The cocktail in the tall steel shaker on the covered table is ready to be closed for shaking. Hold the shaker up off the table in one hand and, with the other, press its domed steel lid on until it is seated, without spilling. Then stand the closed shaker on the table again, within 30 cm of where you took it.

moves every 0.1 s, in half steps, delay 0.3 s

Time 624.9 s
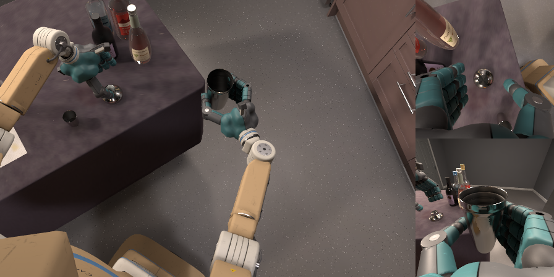C569 R521759390458521589591500542069t500449680i543544684m514544684r486544684l457544684e522714257 L420776410533594510531500405087t500559680i543445684m514445684r486445684l457445684e372710324

L501536498t500497500i500501500m500501500r500501500l500501500
L500540497t500494499i500502499m500502499r500502499l500502499
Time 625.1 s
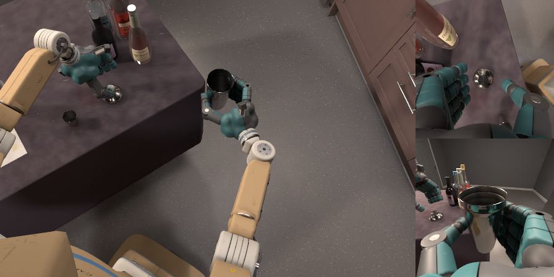C569 R521759390459521589591500542069t500449680i543544684m514544684r486544684l457544684e522714257 L420779410533594510531500405074t500552680i543453684m514453684r486453684l457453684e372711323

L501536498t500496500i500503500m500503500r500503500l500503500
L500530497t500498500i500502500m500502500r500502500l500502500
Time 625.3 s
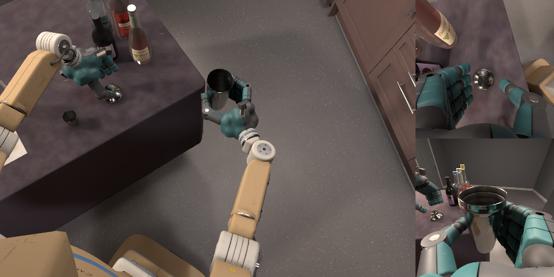C569 R521759390459521589591500542069t500449680i543544684m514544684r486544684l457544684e522714257 L420783411533594510531499405062t500547680i543459684m514459684r486459684l457459684e374711324

L500522497t500496500i500503500m500503500r500503500l500503500
L501514496t500499500i500501500m500501500r500501500l500501500
